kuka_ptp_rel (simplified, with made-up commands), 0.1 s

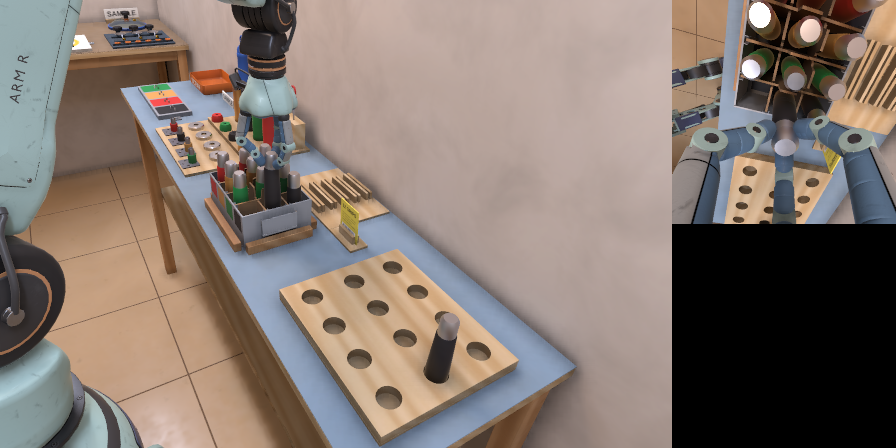R joints -11 12 101 -2 56 50, 442 83 145, 1 0 -100, 79 -61 0, 18, tips 0 -16 145, 15 9 146, -15 9 146. Torso joints 200. Base. Camera -93 -438 518, 68 47 -57, 60 -80 5

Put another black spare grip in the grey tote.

PTP_REL {A1 0.10, A2 0.94, A3 0.91, A4 -0.03, A5 -1.87, A6 -0.02}
GRIP(3.0)
